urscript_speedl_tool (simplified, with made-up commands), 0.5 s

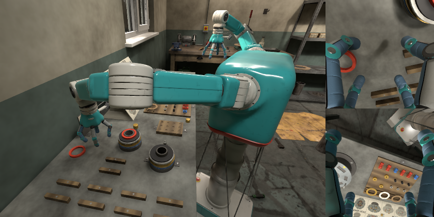R 334 214 1046, 0 100 1, -56 0 -83, 126, tips 0 -72 123, 71 0 123, 0 71 123, -71 0 123. L -270 432 496, 2 100 -1, 94 -1 33, 77, tips 0 47 123, 44 0 123, 0 -43 123, -43 0 123. Camera 1366, 0 51 86, 100 -1 0

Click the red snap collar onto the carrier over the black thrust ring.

right: speedl(in_tool([0.001, 0.000, 0.000, 0.00, 0.00, 0.00]), a=5)
right: rq_move(0)
right: set_thumb([0.000, 0.000, 0.000])
right: set_index([0.000, 0.000, 0.000])
right: set_middle([0.000, 0.000, 0.000])
right: set_ring([0.000, 0.000, 0.000])
left: speedl(in_tool([0.055, -0.166, 0.071, 0.00, 0.01, 0.05]), a=5)
left: rq_move(91)
left: set_thumb([0.000, 0.000, 0.000])
left: set_index([0.000, 0.000, 0.000])
left: set_middle([0.000, 0.000, 0.000])
left: set_ring([-0.002, 0.000, 0.000])
